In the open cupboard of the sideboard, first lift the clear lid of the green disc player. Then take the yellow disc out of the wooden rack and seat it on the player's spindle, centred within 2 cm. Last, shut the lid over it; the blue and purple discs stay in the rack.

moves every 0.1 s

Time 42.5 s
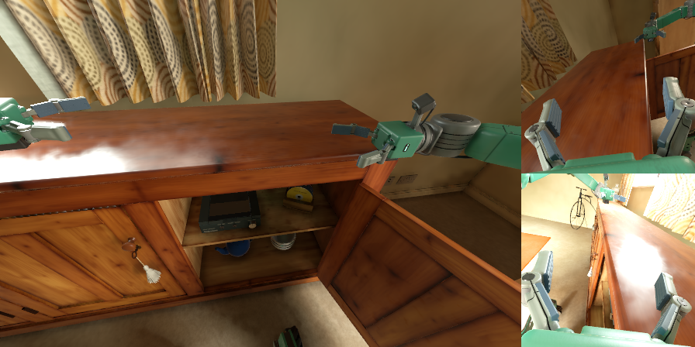C538 R545544333400507496496498600116e657534273 L416528330590507542542508409116e353499227

R500498499 L500499499
B500504499
B501514495
B502528489
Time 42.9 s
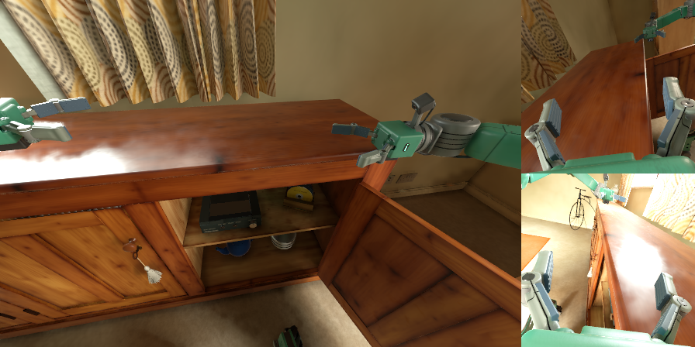C538 R544544333400506496496498600116e656534274 L416528330590508542542508409116e353499226

B502541484
L492500497 B503552481
B503560478
B504564476
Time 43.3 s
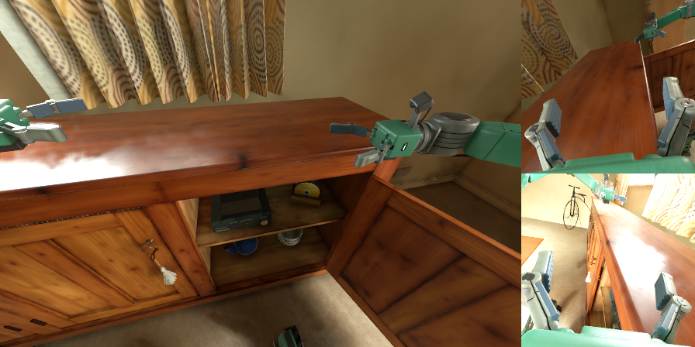C538 R543544332400507496496498600116e655533274 L414528329590507542542508410116e351500226

B504565475
B504562476
B504555479
B503546482
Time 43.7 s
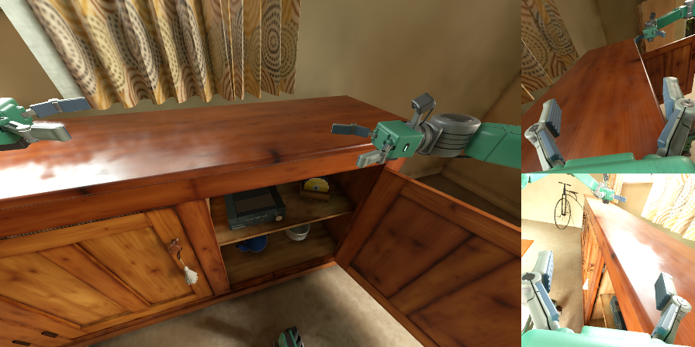C538 R545544333400507496496498600116e660534275 L416528330590507542542507409116e357499227

B502535486
B501522491
B501509497
hold
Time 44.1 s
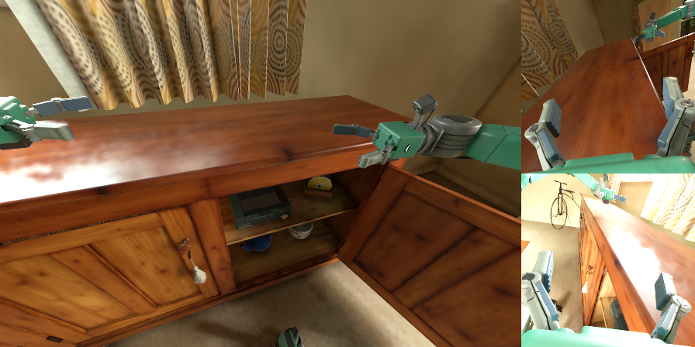C538 R546544333400507496496498600116e660535273 L418528330590507542542507409116e356499228

hold
hold
hold
hold
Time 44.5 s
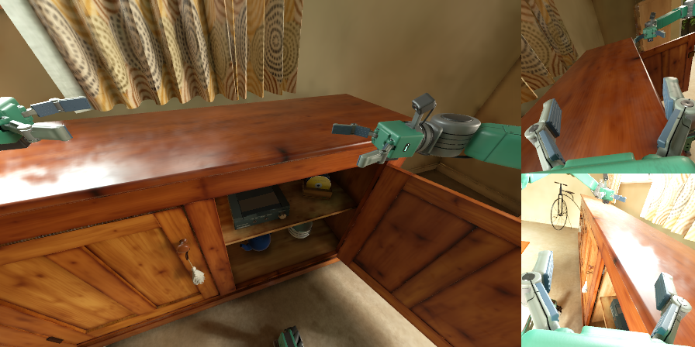C538 R545544333400507496496498600116e657534273 L416528330590507542542508410116e353499227

hold
hold
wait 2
L500498499
R500498499
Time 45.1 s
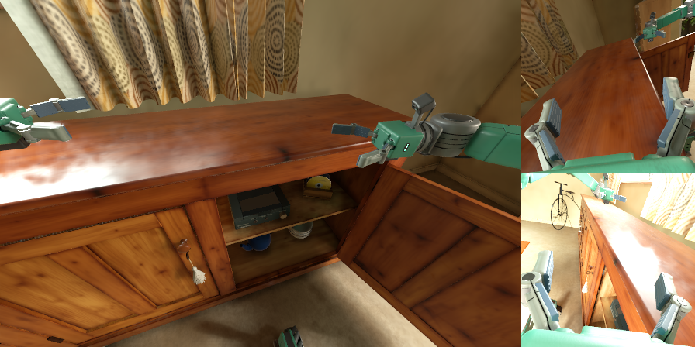C538 R545544333400507496496498600116e657534273 L416528330590507542542508409116e354499227

Re499504501 Le502504500
R500497499e499509501 L500498499e503507499
Re500513500 Le503510498
Re499512500 Le504509498
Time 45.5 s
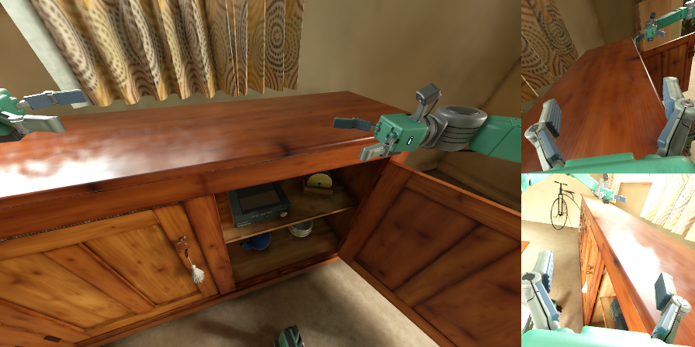C538 R545539333400507496496498600116e657533273 L416524330590507542542508409116e354497226

Re499513501 Le504511498
Re499513501 Le504512498
Re499512501 Le504511499
R500499498e499511501 Le504510499
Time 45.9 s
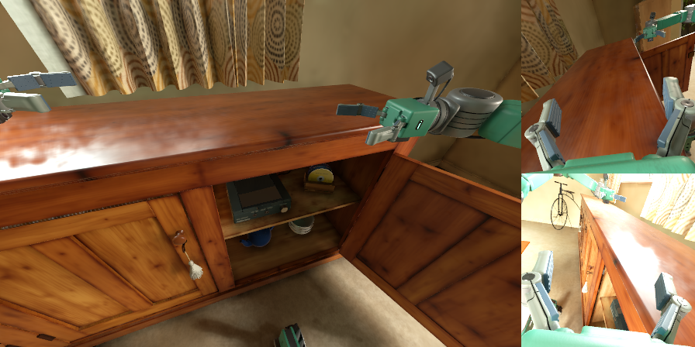C538 R545531333400507496496498600116e657531273 L416516330590507542542508409116e356494225

Re499509501 L500499499e503508500
Re499506501 Le502507500
R500499499
hold
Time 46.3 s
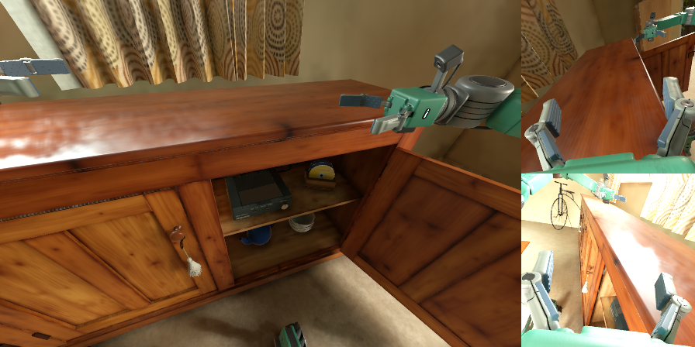C538 R545527333400507496496498600116e657530273 L416512330590507542542507409116e357492224

hold
hold
hold
hold
R497502494500500500460
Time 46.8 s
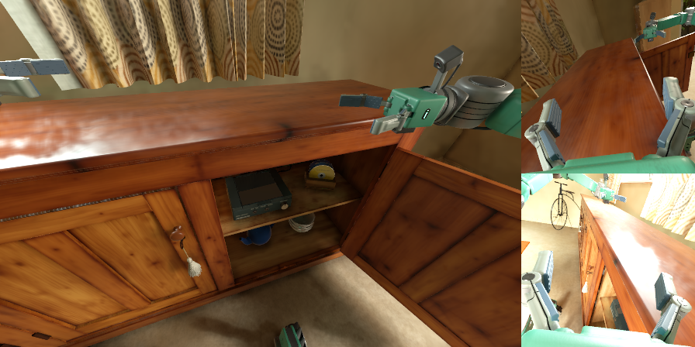C538 R545527333400507496496498600116e657530273 L416512330590507542542508409116e357492224

R494506488500500500460e501509499
R489512480500500501460e502514497
R484519473
R478529470499501500469
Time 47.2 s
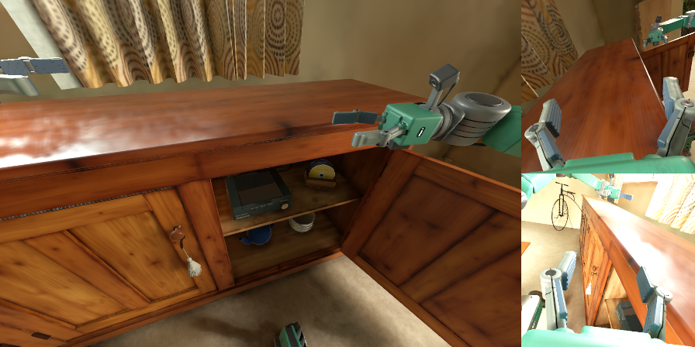C538 R541532326400506496496498600078e658535272 L416511330590507542542507409116e357492224

R475539472499502498500
R475547481498504497500
R477550492497506495500
R481550504497508494500
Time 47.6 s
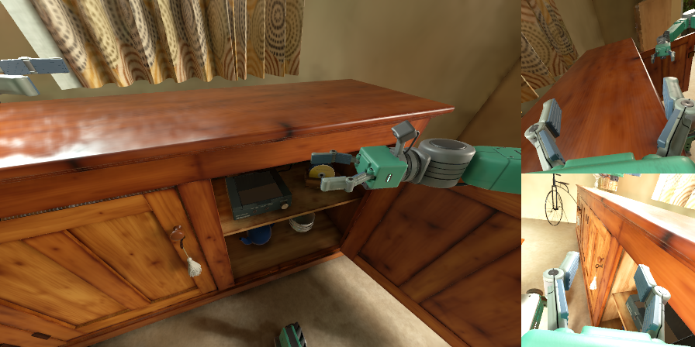C538 R529553318401511503503502600073e657534275 L416511330590507542542508409116e357492224

R485549512497510493500
R490545518497511493500
R494539521498511493500
R496536522499510493500
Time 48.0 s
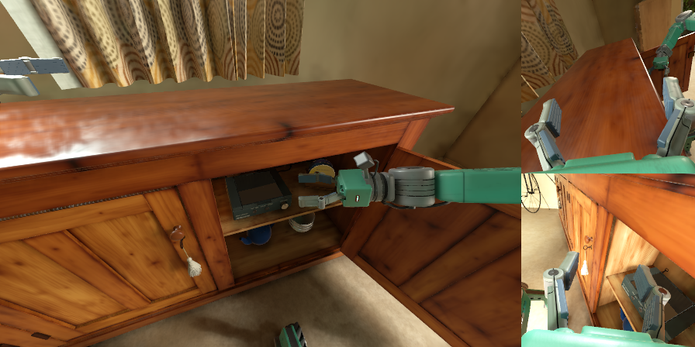C538 R525572326404520517518505598073e652534284 L416511330590507542542508409116e357492224

R498531520499510494500
R500526519499510495500
R501523518499510495500
R502523518500511495500e496528503
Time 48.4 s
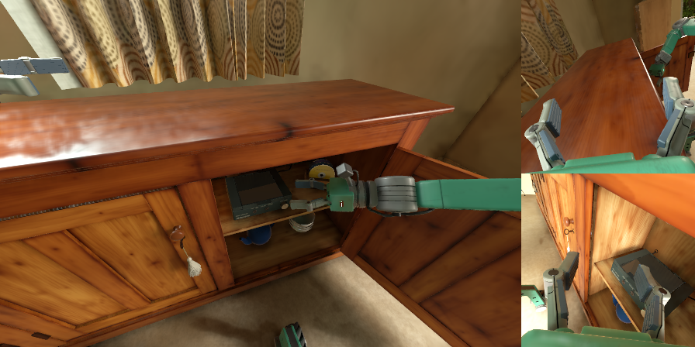C538 R525583334409528530532504595073e650544288 L416511330590507542542508409116e357492224

R503524518500512496500e496528502
R505523519501513497500
R505524519501515497500
R506526518501517496500
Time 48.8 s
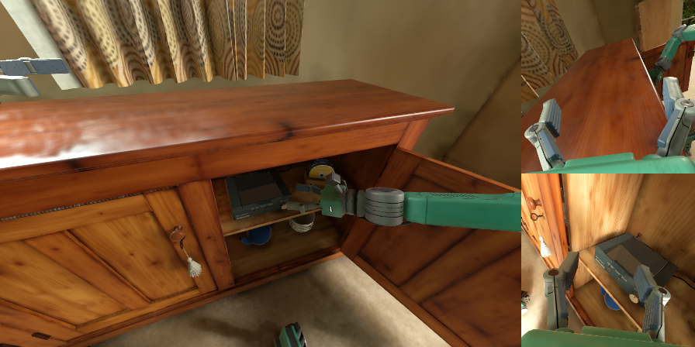C538 R527594343418532547550501586073e649555288 L416511330590507542542507409116e357492224

R506526516502519497500
R506525512503520498500
R506524507504520499500
R506522504505520499500
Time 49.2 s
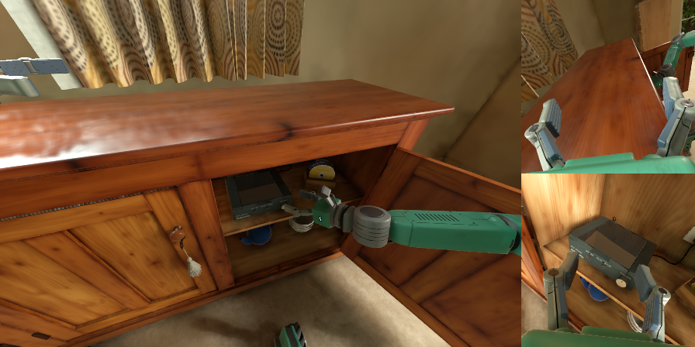C538 R530605348435531569572496569073e645568289 L416511330590507542542507409116e357492224

R505520501505519499500
R504519498505519499500
R504518495506518500500
R503516495505516500500
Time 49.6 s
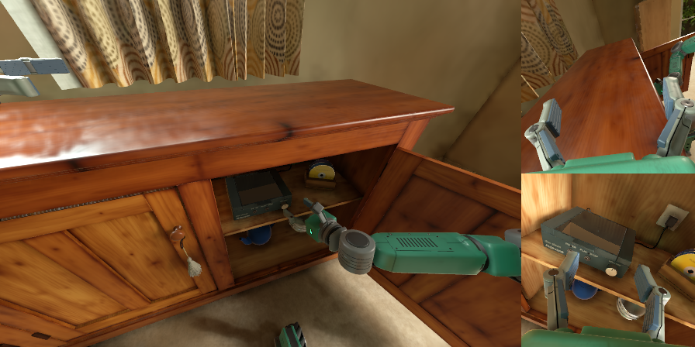C538 R531613347455525586587491548073e638581289 L416511330590507542542507409116e357492224

R502512495504513500500
R501508496503509500500
R501504497502505500500
hold
